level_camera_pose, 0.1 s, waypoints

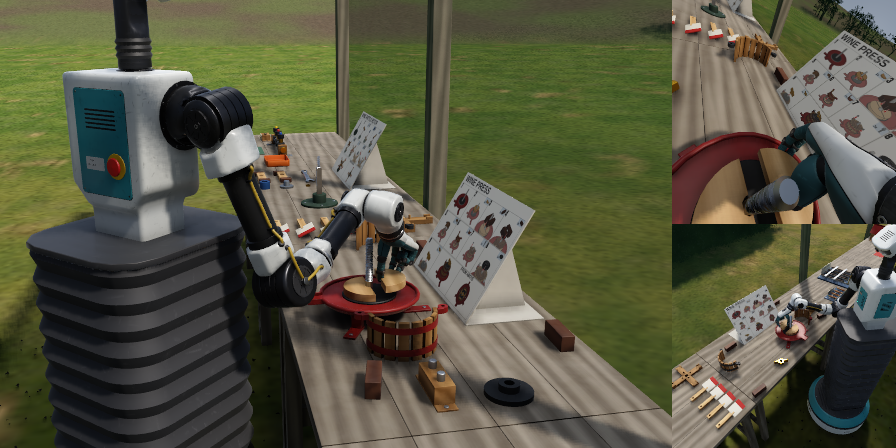R 118 592 1632, -16 98 11, 57 0 82, 44, tips 16 18 124, 24 76 125, 6 76 125, -10 43 56, -22 42 51. Base. Camera 684, 0 28 96, 100 1 0
R530648658484598511557500582044t500500500i500500500m500500500r500500500l500500500 B500500500

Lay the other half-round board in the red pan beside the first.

R529653657484598511557500582030t502521496i499489498m500489497
